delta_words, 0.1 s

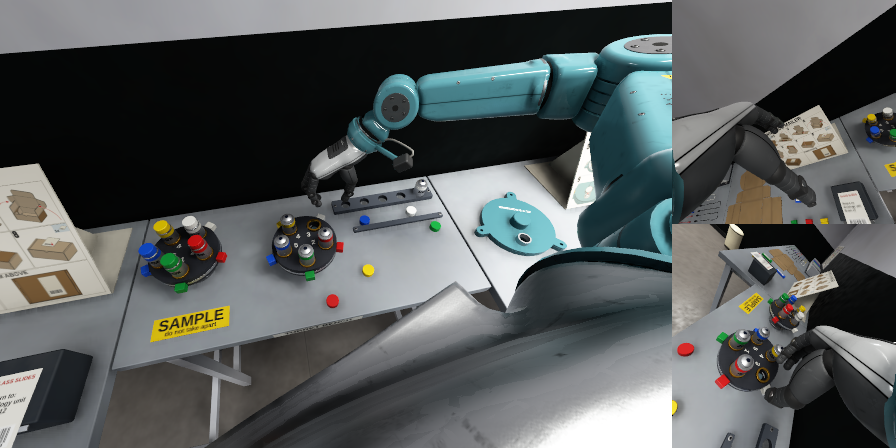R -10 409 367, -1 100 0, -100 -1 -9, 41, tips 15 19 124, 24 74 125, 6 74 125. L -510 60 90, 0 100 0, 52 0 -86, 96, tips 15 12 123, 21 -106 124, 4 -106 125. Base. Head -31 54. Camera 588, 0 81 59, 100 0 0

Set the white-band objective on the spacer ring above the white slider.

R right 46 down 9 away 30 tipright 1t500500500i500500500m500500500 L right 0 B500500500 E501500
